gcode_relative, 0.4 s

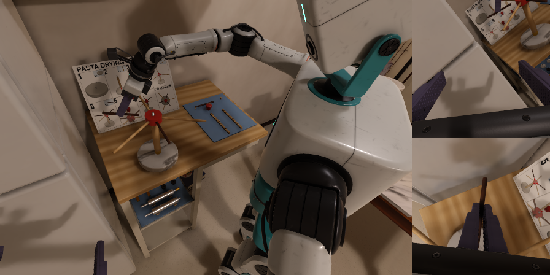R 633 72 245, 42 24 -87, 50 -86 0, 8. L 383 460 317, 74 -58 -33, -67 -61 -43, 128. Base. Camera 143 439 716, 28 -64 -72, -88 -48 9

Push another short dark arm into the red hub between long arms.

T1 G91 G1 X-7.3 Y-4.5 Z-8.5 A0.0 B0.0 C0.0 S0.0
